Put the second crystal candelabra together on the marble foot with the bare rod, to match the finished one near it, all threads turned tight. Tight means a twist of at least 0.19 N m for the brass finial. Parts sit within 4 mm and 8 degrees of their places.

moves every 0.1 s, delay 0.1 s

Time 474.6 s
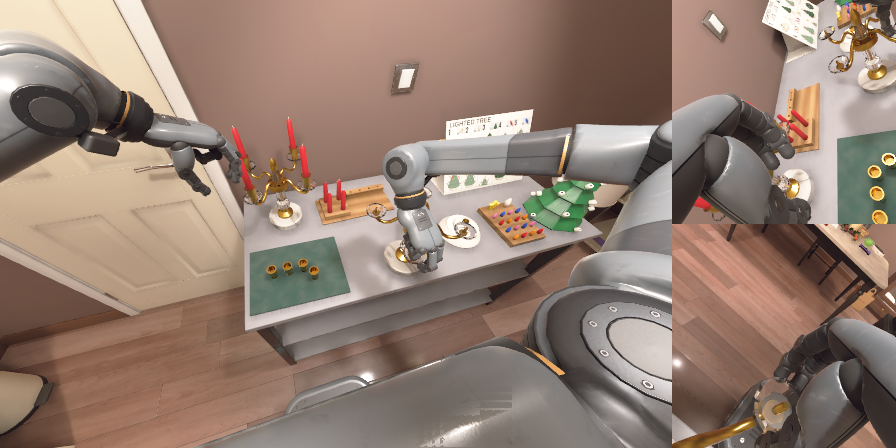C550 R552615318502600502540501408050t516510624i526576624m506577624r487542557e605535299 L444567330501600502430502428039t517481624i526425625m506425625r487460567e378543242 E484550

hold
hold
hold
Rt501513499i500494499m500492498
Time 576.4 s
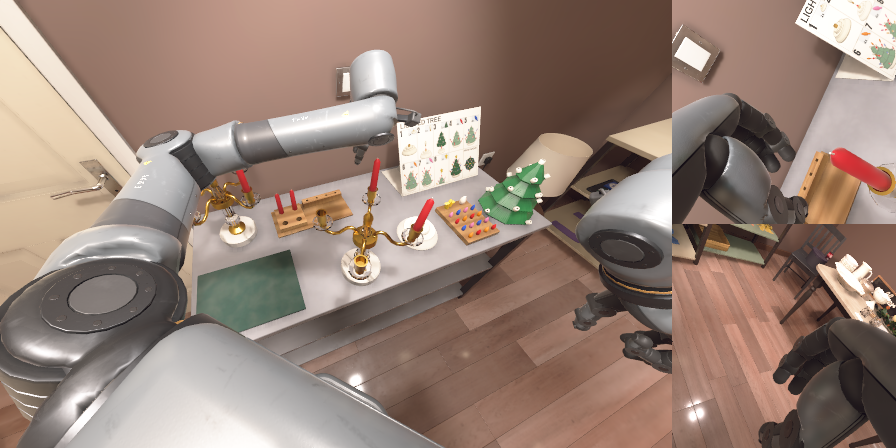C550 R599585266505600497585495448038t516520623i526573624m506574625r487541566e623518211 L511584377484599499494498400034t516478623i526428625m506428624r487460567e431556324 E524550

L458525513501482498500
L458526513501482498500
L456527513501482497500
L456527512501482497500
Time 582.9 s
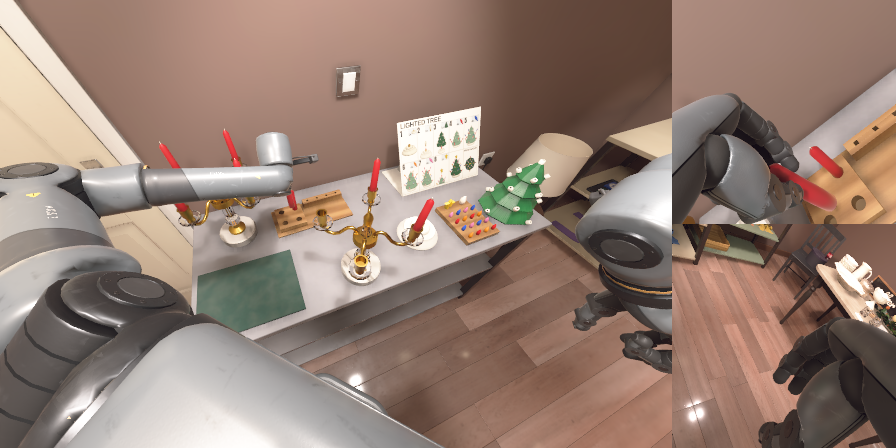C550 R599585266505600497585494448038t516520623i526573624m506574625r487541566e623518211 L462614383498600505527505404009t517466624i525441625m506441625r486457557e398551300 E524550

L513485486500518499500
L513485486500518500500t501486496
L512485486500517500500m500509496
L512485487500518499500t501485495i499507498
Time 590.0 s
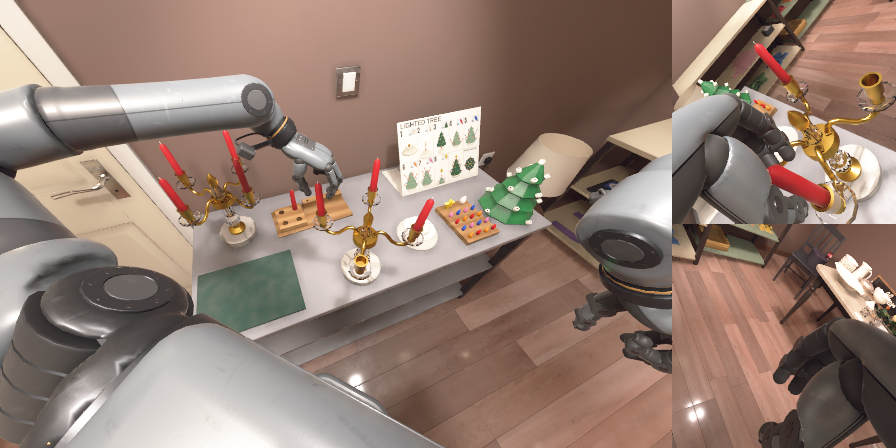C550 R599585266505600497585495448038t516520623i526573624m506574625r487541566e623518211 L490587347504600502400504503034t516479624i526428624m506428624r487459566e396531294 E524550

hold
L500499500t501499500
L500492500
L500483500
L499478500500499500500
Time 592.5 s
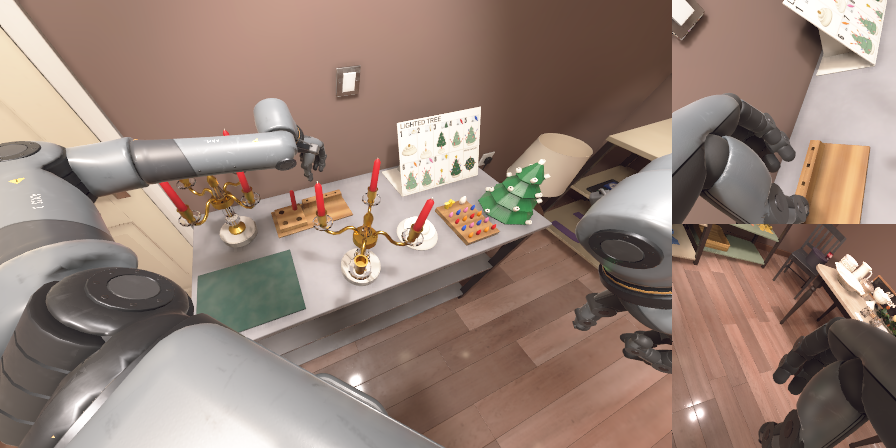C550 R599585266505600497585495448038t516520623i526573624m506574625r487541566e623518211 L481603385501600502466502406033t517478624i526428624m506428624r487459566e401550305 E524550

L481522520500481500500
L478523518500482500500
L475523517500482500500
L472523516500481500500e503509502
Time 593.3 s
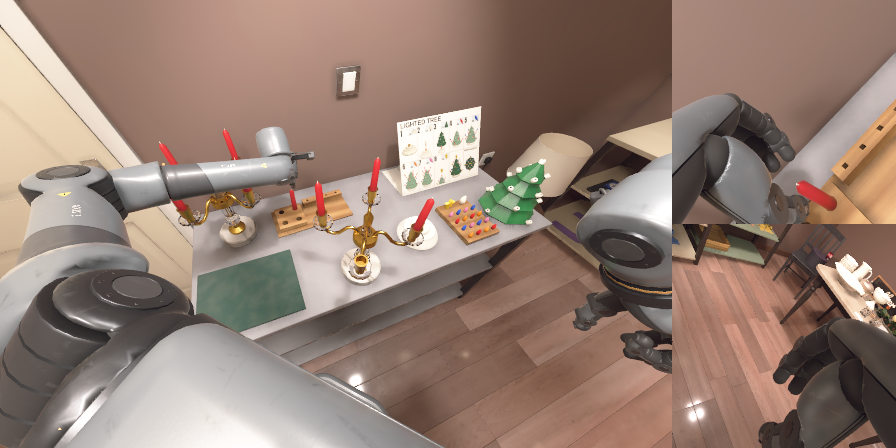C550 R599585266505600497585495448038t516520623i526573624m506574625r487541566e623518211 L458623399500600502522502402033t517478624i526428624m506428624r487459566e404560307 E524550

L485519505500485501500
L493511503500491500500
hold
hold
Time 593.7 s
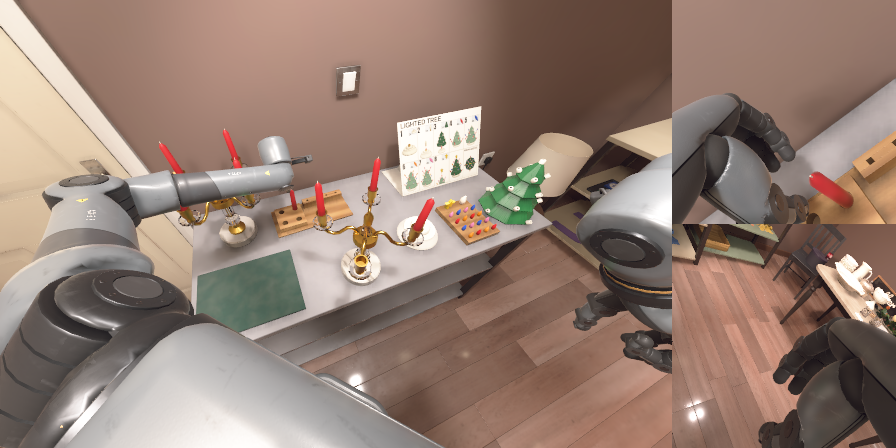C550 R599585266505600497585495448038t516520623i526573624m506574625r487541566e623518211 L454628401500600501536501407033t517478624i526428624m506428624r487459566e406563307 E524550

hold
L504507504t500499500i500499500
L507514508t500495499i500502500m500502499
L507519507t500498500i500501500m500502500
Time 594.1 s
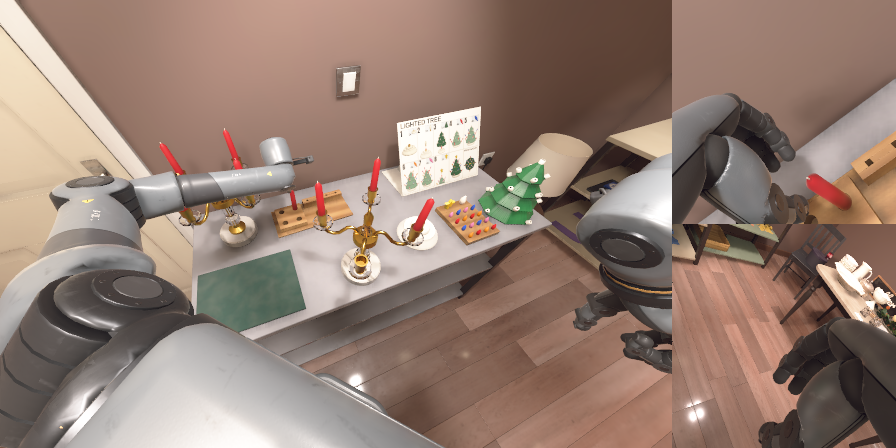C550 R600585266505600497585495448038t516520623i526573624m506574625r487541566e623518211 L455631402500600501536501407032t517477623i526428624m506428624r487459566e408566309 E524550

L505520505t500497500
L503519502t500492498i500503499m500504499r500500498
L501517500501500500500t500499500i500501500m500501500r500500501
L500515499t500494499i500503500m500503499r500500499
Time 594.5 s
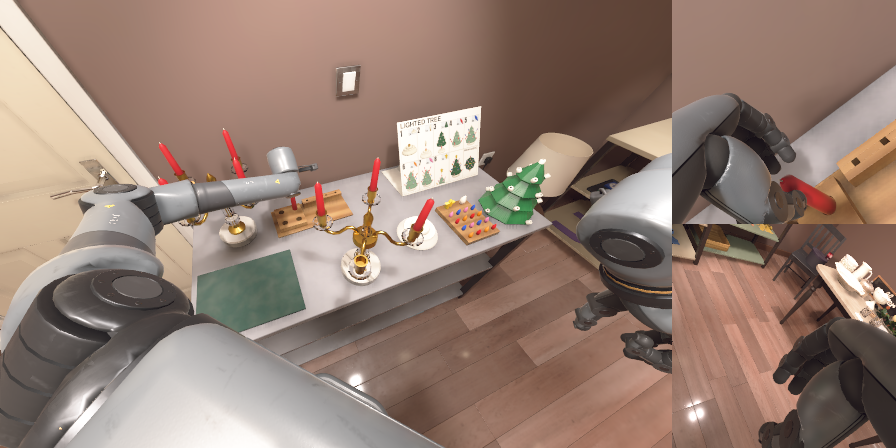C550 R599585266505600497585495448038t516520623i526573624m506574625r487541566e623518211 L457639404499600501535502406023t517471622i526431624m506432624r487459565e411571310 E524550

L500512499t500505501i500500501m500499501r500500502
L500506500
hold
hold
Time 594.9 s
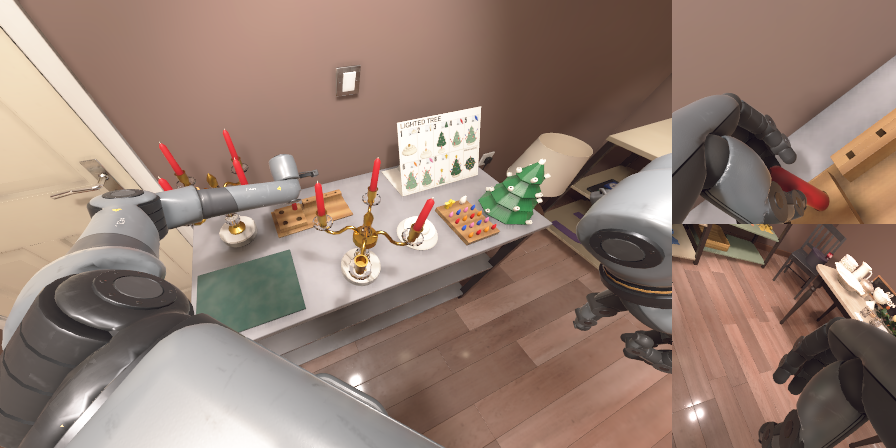C550 R599585266505600497585495448038t516520623i526573624m506574625r487541566e623518211 L457643403499600502535502406028t517475623i526431625m506431625r487459567e412572310 E524550

hold
L500500500t500495500i499506500m500505500
hold
Li499506500m500505500
Lt500497500i499506500m500505500
Lt500497500i499506500m500505500
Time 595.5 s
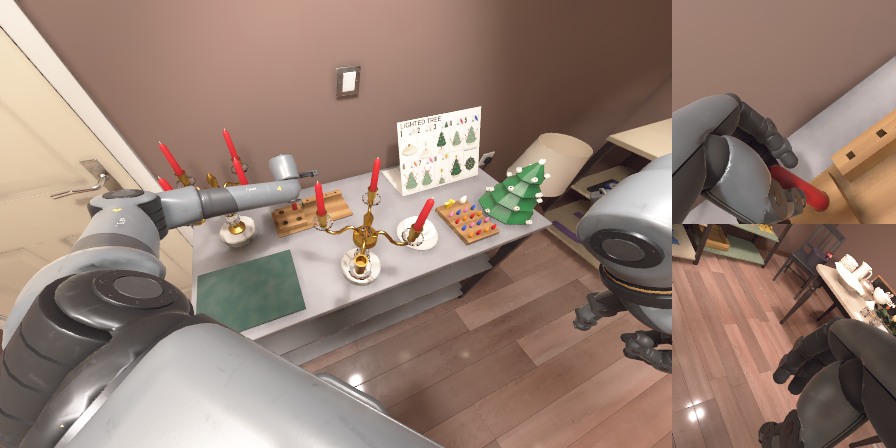C550 R599585266505600497585495448038t516520623i526573624m506574625r487541566e623518211 L457643403499600502535502406017t517471623i525437625m506436625r487459567e412572309 E524550

Lt500497500i499506500m500505500
Lt500496500i499507499m500505500
Lt500501500i500502499m500505500
Lt500494499i500504499m500502499r500500499
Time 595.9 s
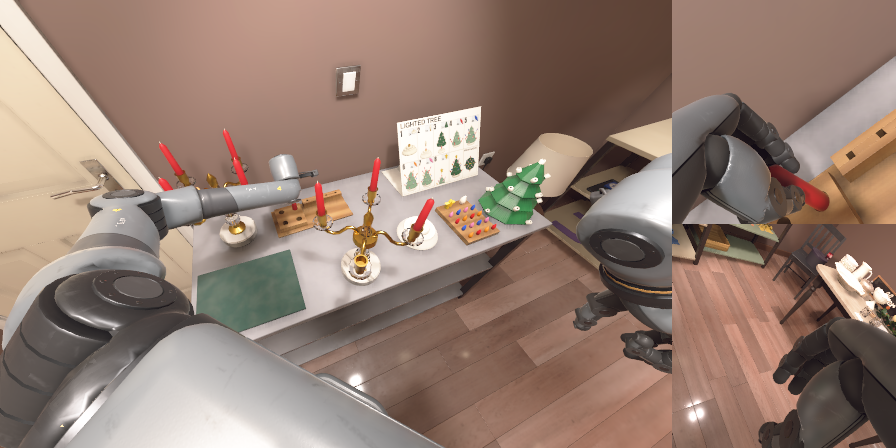C550 R599585266505600497585495448038t516520623i526573624m506574625r487541566e623518211 L457643403499600502535502406011t517470624i524443625m506441625r487459567e412572310 E524550

Lt501487496i500505498m500503497r500500497
Lt501484495i499506498m500504497
Lt501488497m500504498r500500497
Li499507498m500506498r500500497
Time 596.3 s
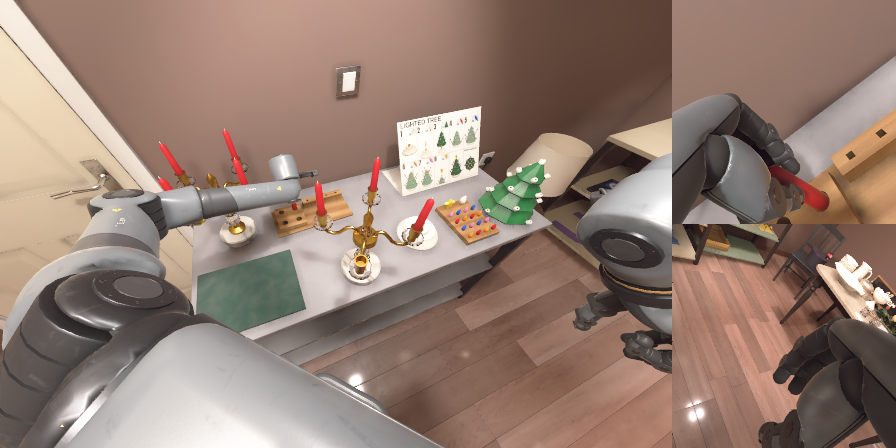C550 R599585266505600497585494448038t516520623i526573624m506574625r487541566e623518211 L457643403499600502535502406009t517468623i524443625m506441624r487459564e412572309 E524550

Lr500500497
Lr500500497
hold
Lt502488497r500500497
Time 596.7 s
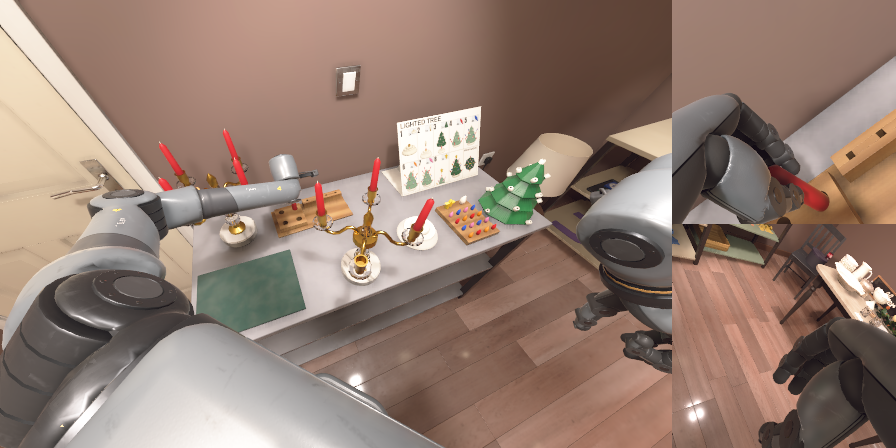C550 R599585266505600497585495448038t516520623i526573624m506574625r487541566e623518211 L457643403499600502535502406009t516468624i524444625m506442625r487459561e412573310 E524550

L500498500
L500494500
L500488500r500499498e497491501
L499483500
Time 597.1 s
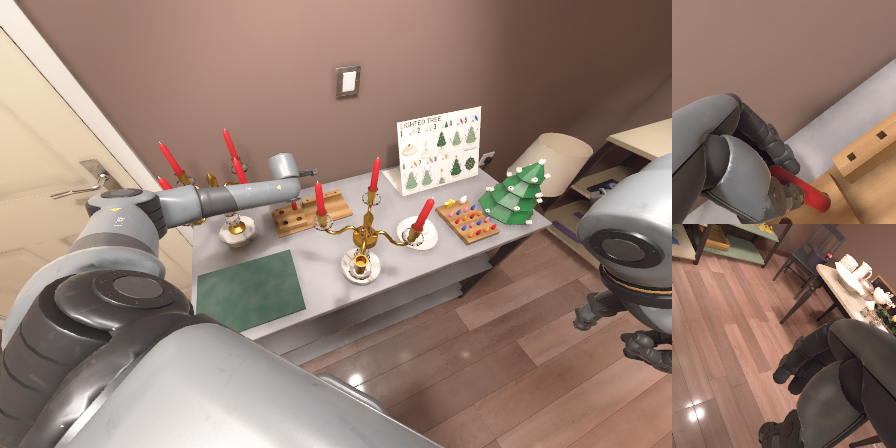C550 R599585266505600497585494448038t516520623i526573624m506574625r487541566e623518211 L457640403499600502535502407009t517468624i524443625m506442625r487459558e411571310 E524550

L500480499500502500500
L502478499500505500500r500499499
L508478497500510500500
L515477494500515500500
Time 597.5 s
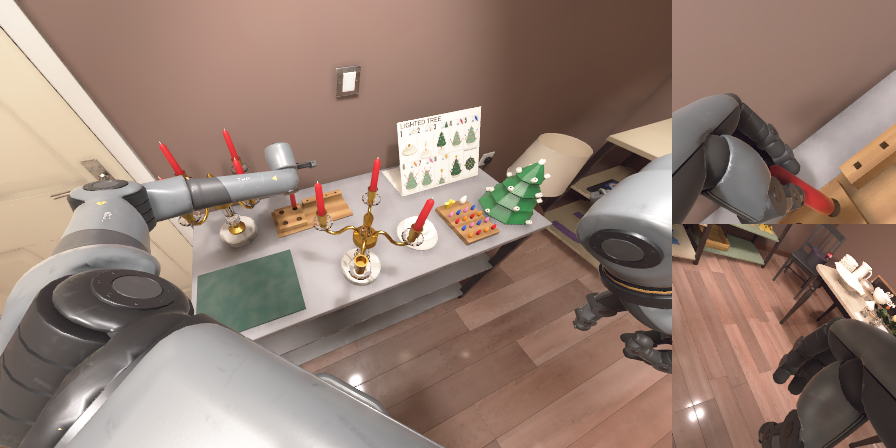C550 R599585266505600497585494448038t516520623i526573624m506574625r487541566e623518211 L458631403500600502528502404009t517468624i524443625m506442625r486458557e409566309 E524550

L522476491500518500500
L526475488500518500500
L528474486500519501500
L528475484500519500500
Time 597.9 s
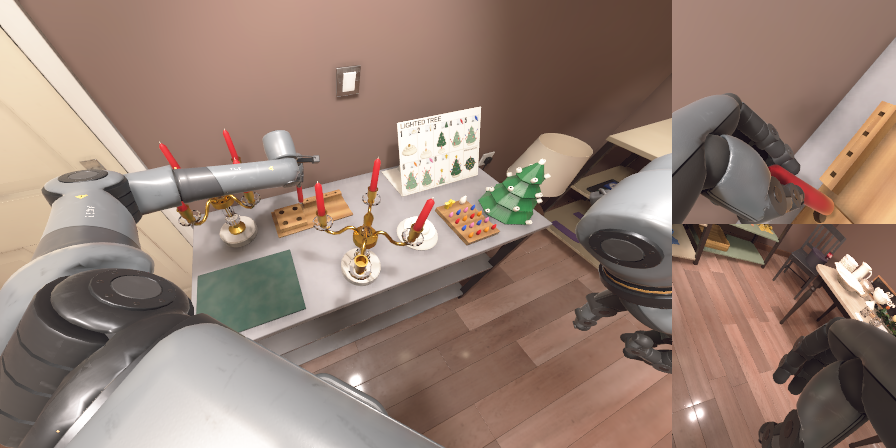C550 R599585266505600497585494448038t516520623i526573624m506574625r487541566e623518211 L469620398499600502500502400009t517468624i524443625m506442625r486457556e406560309 E524550

L528475483500519500500
L527475481500519500500t502487496i499507497m500506497e498483501
L526475480500518500500t502486496i499508497m500507497
L525476479499518500500t502484495
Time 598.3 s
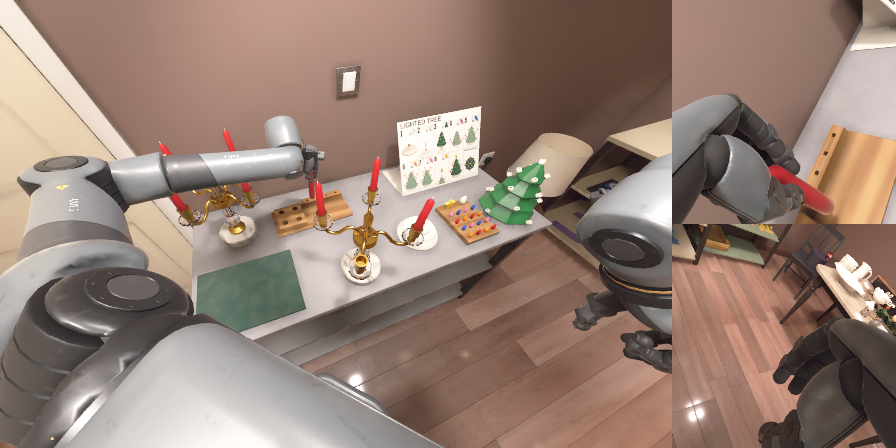C550 R599585266505600497585494448038t516520623i526573624m506574625r487541566e623518211 L481609391500600503472503404009t517468624i524444625m506442625r486457556e405554308 E524550

L524476479499519500500i499509497
L522477478500519500500m500507497
L520478477500519500500
L518479477500519500500
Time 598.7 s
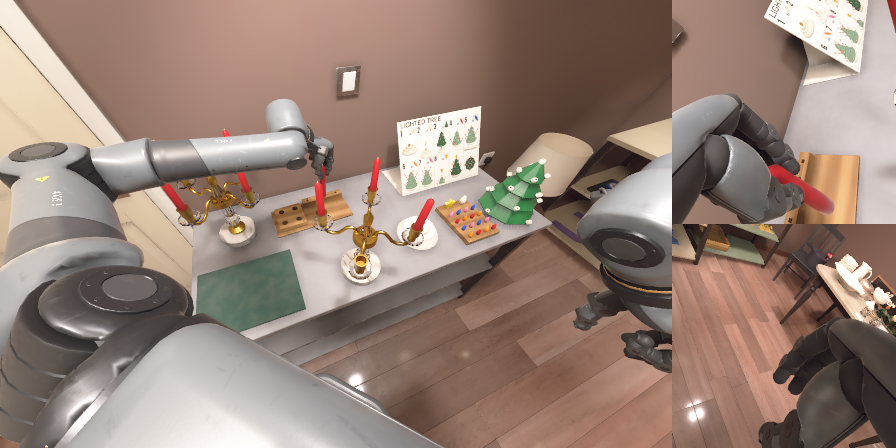C550 R599585266505600497585494448038t516520623i526573624m506574625r487541566e623518211 L492599381500600503446502416009t517468624i524444625m506442625r486457556e404549308 E524550

L517481477500519500500
L516481476500518500500
L514482475499518500500
L513483476499519500500
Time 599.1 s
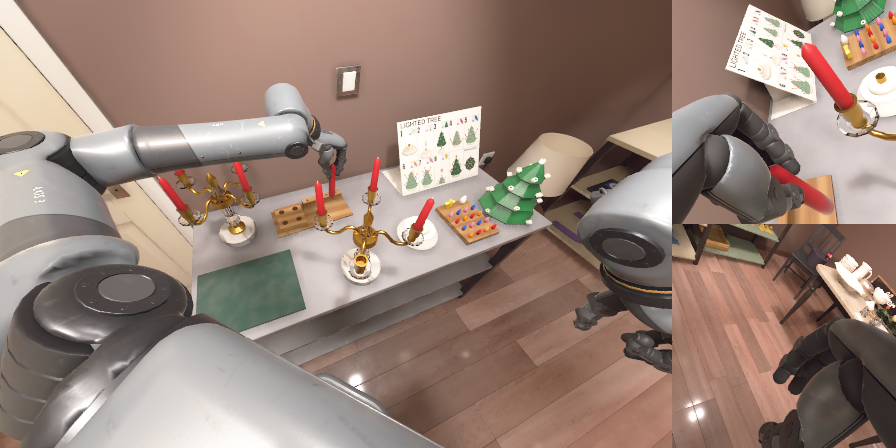C550 R599585266505600497585494448038t516520623i526573624m506574625r487541566e623518211 L499591371501600503425502434009t517468624i524444625m506442625r486457556e403545307 E524550

L511484476500519500500
L510485475500519500500
L509487475500519500500
L508487476500519500500
